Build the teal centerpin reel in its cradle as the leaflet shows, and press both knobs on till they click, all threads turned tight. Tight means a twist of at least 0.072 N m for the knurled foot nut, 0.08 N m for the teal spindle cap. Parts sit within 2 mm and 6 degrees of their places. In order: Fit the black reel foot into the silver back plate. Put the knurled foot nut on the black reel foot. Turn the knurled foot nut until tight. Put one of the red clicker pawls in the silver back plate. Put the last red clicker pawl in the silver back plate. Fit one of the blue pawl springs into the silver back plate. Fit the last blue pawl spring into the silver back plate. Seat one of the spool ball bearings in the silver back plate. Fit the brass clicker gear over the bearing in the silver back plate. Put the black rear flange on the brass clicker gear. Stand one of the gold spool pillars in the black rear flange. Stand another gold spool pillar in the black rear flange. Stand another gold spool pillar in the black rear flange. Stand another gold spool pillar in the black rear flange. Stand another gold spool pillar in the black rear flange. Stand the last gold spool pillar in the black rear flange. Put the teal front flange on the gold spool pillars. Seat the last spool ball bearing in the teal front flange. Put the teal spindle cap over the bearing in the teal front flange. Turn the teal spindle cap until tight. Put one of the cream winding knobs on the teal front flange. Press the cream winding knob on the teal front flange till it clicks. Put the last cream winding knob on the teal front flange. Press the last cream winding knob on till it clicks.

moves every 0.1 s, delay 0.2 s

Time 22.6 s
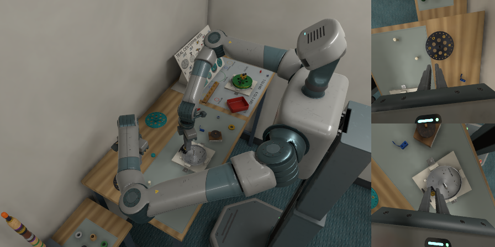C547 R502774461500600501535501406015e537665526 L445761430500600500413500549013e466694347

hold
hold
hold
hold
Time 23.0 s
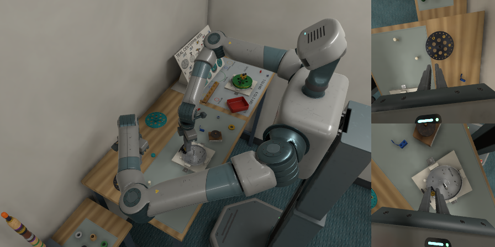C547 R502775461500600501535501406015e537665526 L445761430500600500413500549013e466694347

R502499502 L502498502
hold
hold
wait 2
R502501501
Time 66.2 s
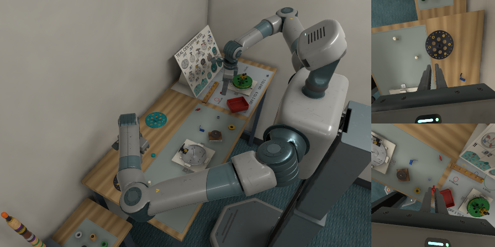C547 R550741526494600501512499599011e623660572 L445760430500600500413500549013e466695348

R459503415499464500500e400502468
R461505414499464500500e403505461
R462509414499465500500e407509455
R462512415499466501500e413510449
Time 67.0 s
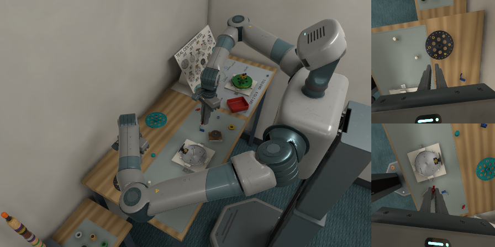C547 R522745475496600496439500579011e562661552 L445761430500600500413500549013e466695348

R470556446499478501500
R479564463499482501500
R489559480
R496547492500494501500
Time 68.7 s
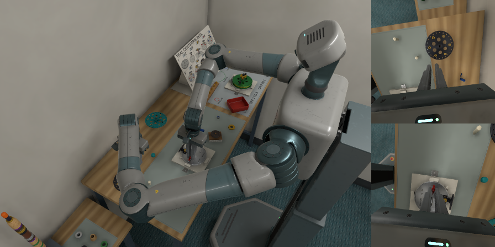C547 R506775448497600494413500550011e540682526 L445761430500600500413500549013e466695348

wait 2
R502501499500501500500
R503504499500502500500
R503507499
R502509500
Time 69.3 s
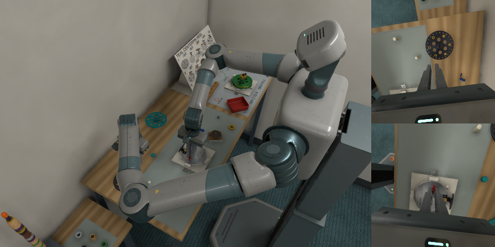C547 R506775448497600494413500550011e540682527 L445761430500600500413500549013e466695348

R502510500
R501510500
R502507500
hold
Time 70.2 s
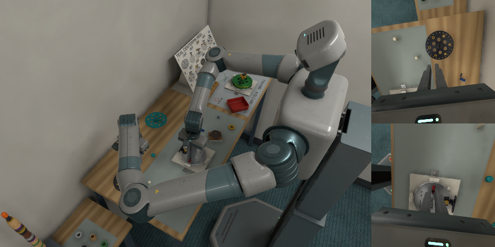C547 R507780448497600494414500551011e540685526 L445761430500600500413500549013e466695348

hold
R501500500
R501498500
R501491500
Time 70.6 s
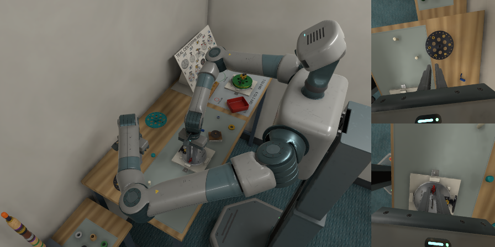C547 R507780448497600494414500551018e540685526 L445761430500600500413500549013e466695348

R501479501
R501461504500501500500
R502447511500503500500
R504442529500507499500
R507448549501510499506e527460541
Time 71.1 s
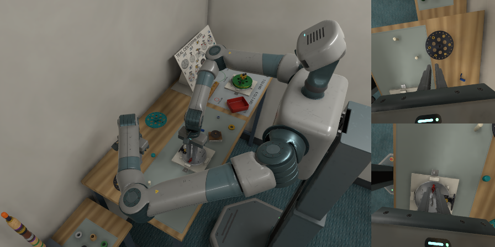C547 R507775448497600494414500551018e540682527 L445761430500600500413500549013e466695348

R509461568501513499500e539466549
R511475579502515499500
R511487585502516499500
R511497587502517498500
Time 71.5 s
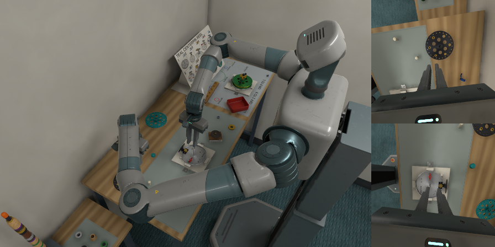C547 R508759460497600495419500559024e547670537 L445761430500600500413500549013e466695348

R511504587502518498500
R511509587502519498500e554499537
R512513586502519498500
R512516586502518499500
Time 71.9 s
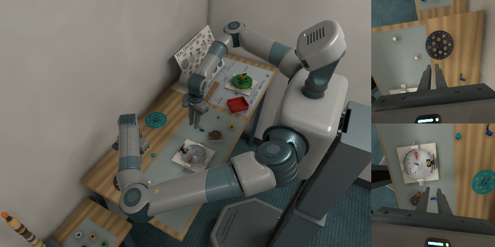C547 R511756487497600497431500572024e564667553 L445761430500600500413500549013e466695347

R511520585502517499500
R511523584501516499500
R510526579501514499500e533510513
R509528572501511499500
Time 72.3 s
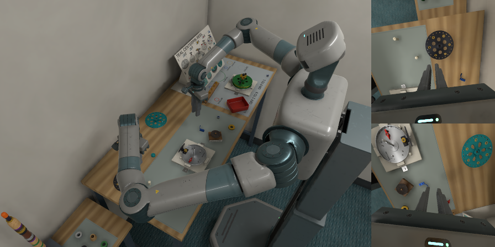C547 R514761513499600499447500585024e581668562 L445760430500600500413500549013e465695347

R507528552502508499500
R506526533
R503518516
hold
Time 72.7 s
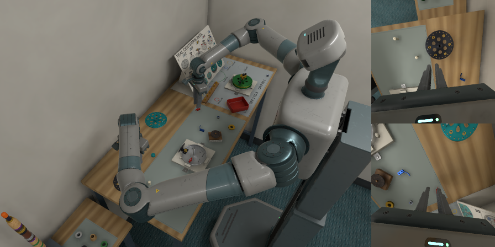C547 R517770536500600499458501591024e591671566 L445760430500600500413500549013e466695347

hold
R501500500500500501500
hold
hold
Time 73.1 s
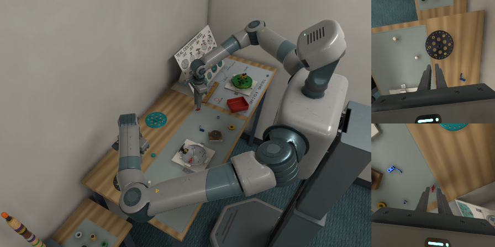C547 R518775541501600500460500592024e592673566 L445761430500600500413500549013e466695348

R500504498
R499510498
R499516498
R500519499
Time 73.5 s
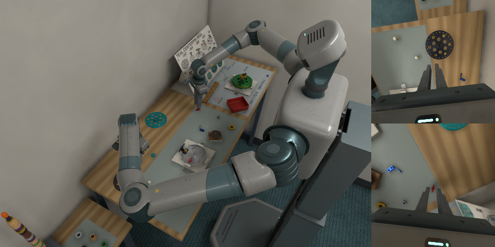C547 R518775541500600500460500592024e592673566 L445760430500600500413500549013e466695348

R501519499
R501517499
R500512499
R501507499500500500476
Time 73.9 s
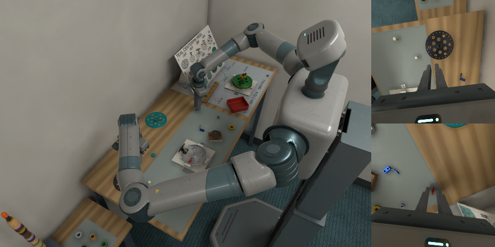C547 R518781540500600500460500592024e591677565 L445761430500600500413500549013e466695348

hold
hold
hold
R501498500
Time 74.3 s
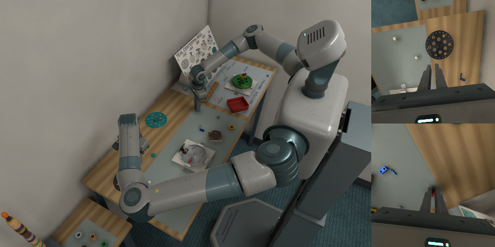C547 R518784540500600500460500592011e590678565 L445760430500600500413500549013e466695348

R501490500
R501480497
R500469482
R501463464500499500500e491482499
R501467442500498500500e480486494
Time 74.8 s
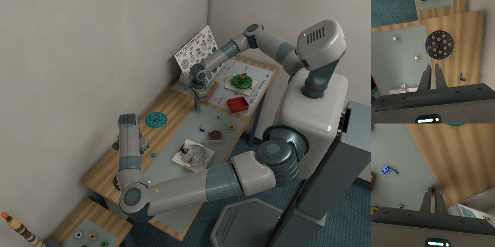C547 R518781540500600500460500592011e591677565 L445761430500600500413500549013e466695348

R501475425500497500500e468490488
R502484414500496500500
R502489409500495500500
R503493407500495500500
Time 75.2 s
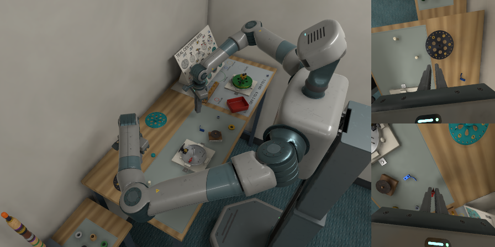C547 R517771523500600500458500591011e587673564 L445760430500600500413500549013e466695348

R503496406500495500500e444511466
R503498407499495500500e442513460
R502501407499495500500e440513454
R502504411
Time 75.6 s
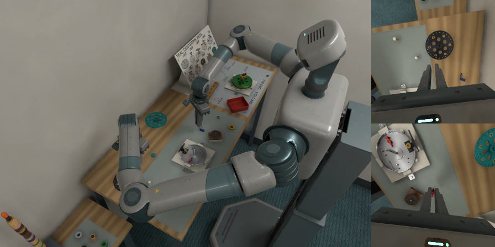C547 R517769494500600501454499589011e571674557 L445761430500600500413500549013e466695348

R503508417499497500500
R503513436
R502516458500498500500
R502513478
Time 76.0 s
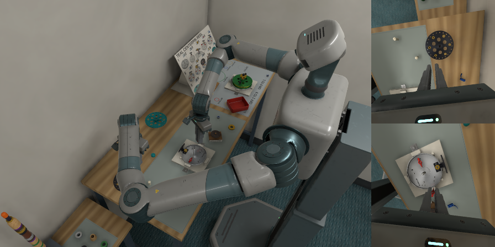C547 R517771467500600500450500587011e553679542 L445761430500600500413500549013e466695348

hold
hold
hold
hold
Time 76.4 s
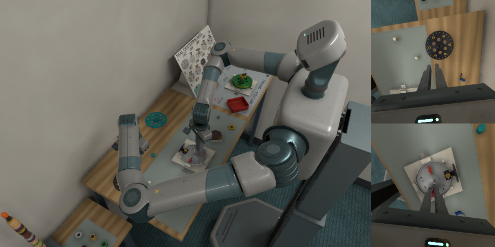C547 R517775459500600500449500586011e547684535 L445761430500600500413500549013e466695348

R501503500
R502506500
R502509500
R502510500
R501510501
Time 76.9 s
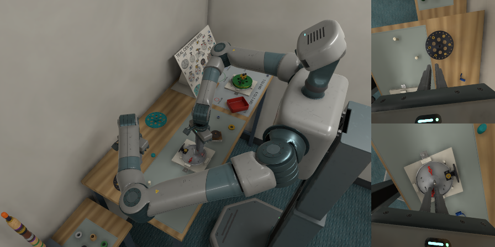C547 R517776459500600500449500586011e547685534 L445761430500600500413500549013e466695347

R501510501
hold
R501504500
hold
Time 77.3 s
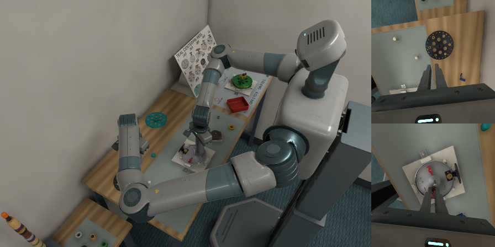C547 R518779459500600500449500586011e547687534 L445761430500600500413500549013e466695347

hold
R501501500500500500510
R501501500500500500507
hold
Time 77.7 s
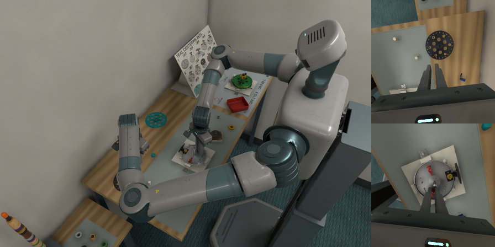C547 R518780459500600500449500586011e547687534 L445761430500600500413500549013e466695348

hold
R502494500 L500499504500499501510
R502484500 L498501511500496501500
R502472505500495500500 L493504524500489500500
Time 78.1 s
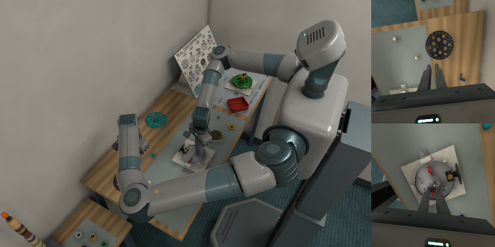C547 R518780459500600500449500586018e547688534 L445761430500600500413500549013e466695348

R503460512500487500500e503466514 L488507540500480500500
R505461522500474500500e509462520 L483509554500469500500
R507472531500459500500e516463526 L480510564500460501500
R509486536500449500505e520470526 L479511569500453501500
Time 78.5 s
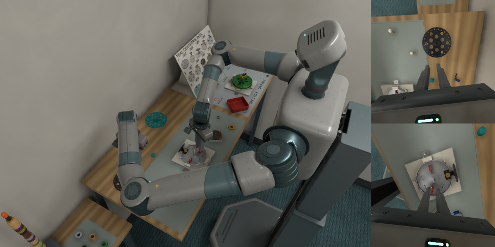C547 R518772461500600501443500582018e547683536 L442762438500600500407500537023e465696354

R509495537500442500500 L478512572500449501500
R508499535500440500500 L478514571500451501500
R507501534500440500500 L479516566500457501500
R507502532500440500500 L483519554500466501500
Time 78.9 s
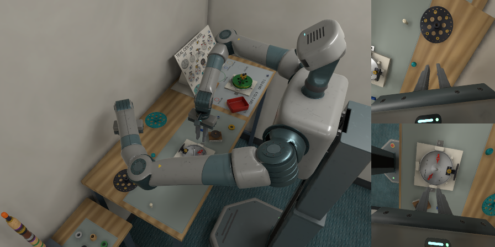C547 R520767471499600500409499541023e553672543 L435766459501600500401501489023e467698377

R507503532500440500500e519483517 L490521536500478502500
R507503532501439500500e517483515 L495519519501487502500e514499537
R507504532501439500500e518484514 L498512507e508501518
R507505533501439500500e518485514
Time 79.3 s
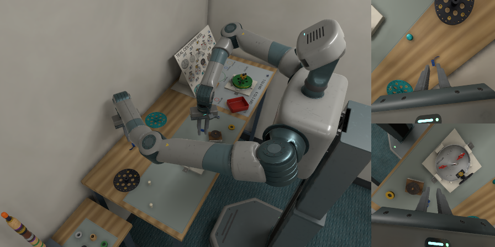C547 R522768482499600499402499478023e559667549 L430772476501600499411500455023e474697402

R508509536501441499500
R507513534500448500500
R506517527500461500500
R504516518500475500500
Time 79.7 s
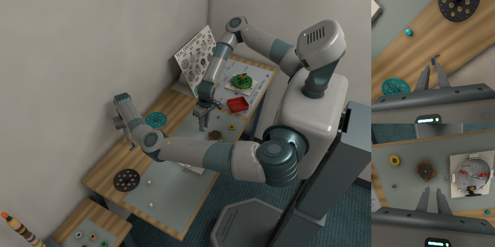C547 R524770493500600500435500424023e565662554 L429775477500600500412500452023e476697405

R503511509
hold
hold
hold
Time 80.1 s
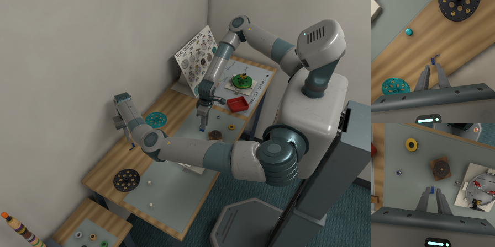C547 R525775499500600499459499409023e569663556 L429775477500600500412500452023e476697405

R501500499
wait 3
R500499497 L501499497
hold
R500499497
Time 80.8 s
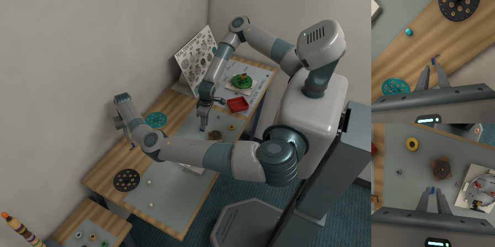C547 R525775499500600500460500409023e569663556 L429775477500600500412500452023e476697405

hold
hold
hold
R501504500
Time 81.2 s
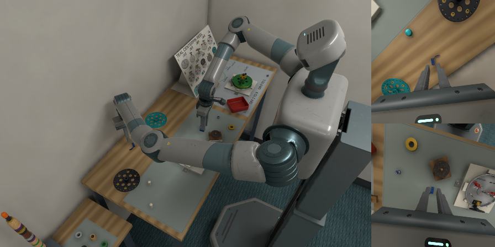C547 R525775498500600500460500409023e569663556 L429775477500600500412500452023e476697405

R501510500
R501515501
R500518500501500500500
R500518500
R501517499
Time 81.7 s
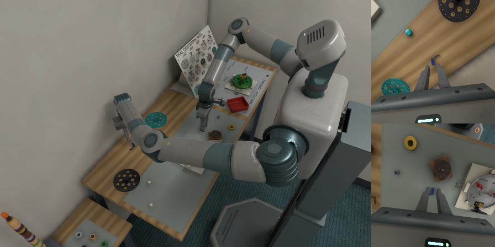C547 R525778498500600500459500409023e569665556 L429775477500600500412500452023e476697405

R501511499
R501506499500500500477
hold
hold
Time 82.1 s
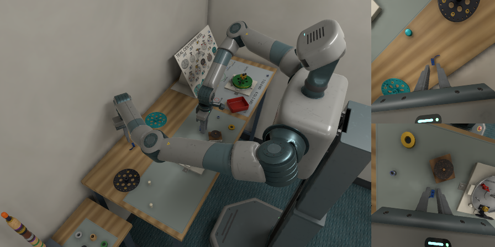C547 R525783499500600500459500409020e568669555 L429775477500600500412500452023e476697405

hold
R501499499
R501490499
R500480498500502500500e500486501
R497467492500510500500e497480499
R494461485500521500500e493479496
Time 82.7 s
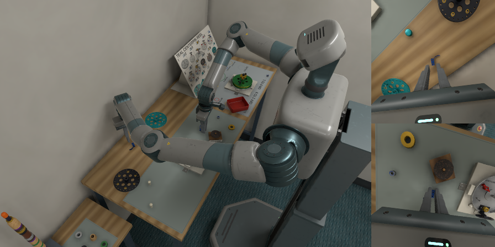C547 R525783499500600500460500409010e568669555 L429775477500600500412500452023e476697405

R490467475500535500500e486487491
R486477469500547500500
R485488467500555500500
R485494467500559500500
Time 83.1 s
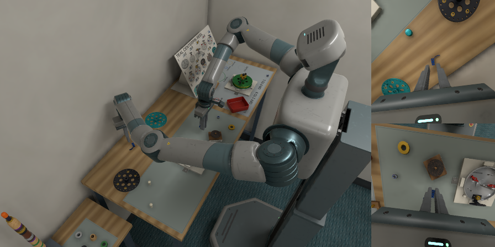C547 R524773495500600500444500417010e567663555 L429775477500600500412500452023e476697405

R486497469500560501500
R487498470500560501500e480518482
R487499471500560501500e481516483
R487500470500560501500e481517482
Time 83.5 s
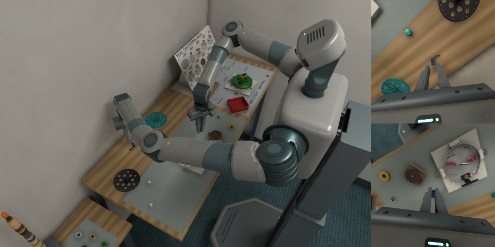C547 R518770485500600500407500464010e560667550 L429775477500600500412500452023e476697405

R486501470500561501500e481517481
R486502469500560501500
R485504467500559501500
R485506466499555501500
